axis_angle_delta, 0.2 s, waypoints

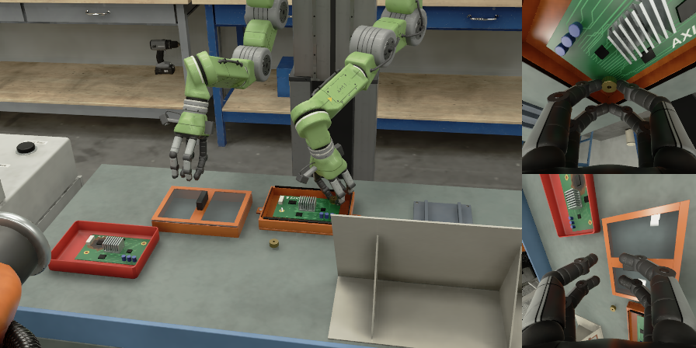R 535 -288 137, 46 -10 -88, -88 10 -46, 29, tips 19 -23 147, 18 22 146, -18 22 146, -18 -22 146. L 432 73 43, -25 24 -94, -70 -71 0, 16, tips 19 16 146, 18 -16 146, -18 -5 142, -18 6 142. Base. Camera 1821 212 917, -84 -20 -50, -21 98 -5

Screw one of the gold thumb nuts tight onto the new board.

right position: 0.0 0.0 0.0; gripper: 2.9; thumb: 0.0 0.1 0.0; index: 0.0 0.0 0.0; middle: 0.0 0.0 0.0; ring: 0.0 0.0 0.0
left position: 0.2 0.2 -0.1; rotation: 0.00 0.00 -1.00 11.3; gripper: 0.0; thumb: 0.0 -1.4 -0.7; index: 0.0 2.1 -0.9; middle: 0.0 0.9 -0.4; ring: 0.0 -0.9 -0.4
base: 0.0 0.0 0.0
